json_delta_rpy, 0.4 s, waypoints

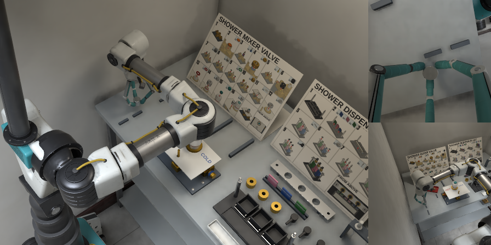R 481 115 54, 0 0 -100, -62 78 0, 21, tips 0 -16 198, 16 9 199, -14 9 199. Camera -201 -833 1417, 43 44 -79, 75 -66 4

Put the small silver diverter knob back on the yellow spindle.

{"arm": {"position": {"x": -19.5, "y": -104.9, "z": 49.1}, "rotation": {"roll": -0.1, "pitch": 0.4, "yaw": -2.2}, "grip": 0.04, "thumb": {"thumb_x": 0.0, "thumb_y": 16.7, "thumb_z": -5.5}, "index": {"index_x": -24.0, "index_y": -12.0, "index_z": -10.0}, "middle": {"middle_x": 22.9, "middle_y": -14.2, "middle_z": -10.4}}}
